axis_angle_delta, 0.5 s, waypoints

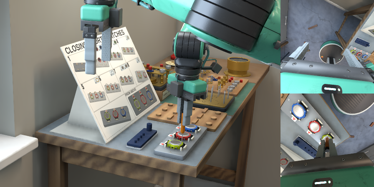R 463 -66 92, 0 0 -100, -73 69 0, 11. L 629 217 309, 0 0 -100, 0 -100 0, 110. Base. Camera 373 1141 545, 17 -94 -30, -98 -19 4

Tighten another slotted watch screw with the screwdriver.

right position: 0.0 0.0 0.4; rotation: 0.00 0.00 1.00 39.4; gripper: 0.0
left position: 0.1 0.0 0.0; rotation: 0.38 -0.92 0.09 0.1
base: 0.0 0.0 0.0
